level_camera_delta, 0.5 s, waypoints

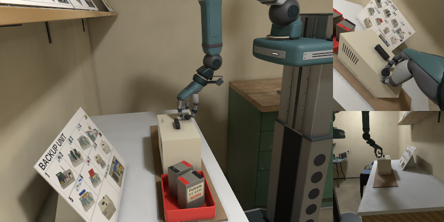R 67 399 1020, 0 100 0, -96 0 -27, 15, tips 13 27 125, 18 69 126, 7 45 69. Camera 587, -2 35 94, 100 5 0

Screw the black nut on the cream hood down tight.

R500500500500500500485t495519499i507482497m500500499
